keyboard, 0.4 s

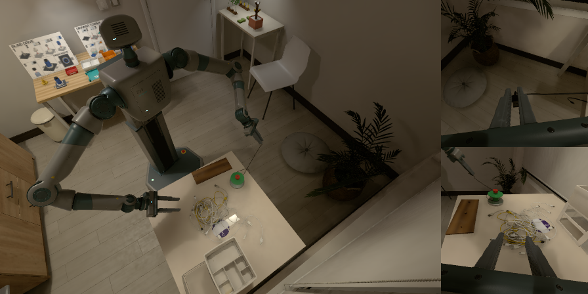R -265 1150 383, 84 52 15, 17 0 -99, 50. L 261 1198 850, 56 78 -26, -42 0 -91, 14. Base. Camera 1290, -2 83 56, 100 2 0

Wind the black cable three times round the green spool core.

L> a111 w34 e1 x14
